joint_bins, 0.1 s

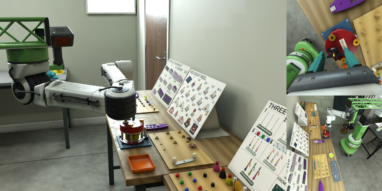R joints 49 86 -82 138 93 -98 -158, 709 65 126, 0 -1 -100, 92 -40 0, 62. Torso joints 320. Base. Camera 372 -1070 564, 34 90 -27, 94 -35 -1

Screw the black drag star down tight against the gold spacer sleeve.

128 128 128 128 128 128 127 167 128 128 128 128
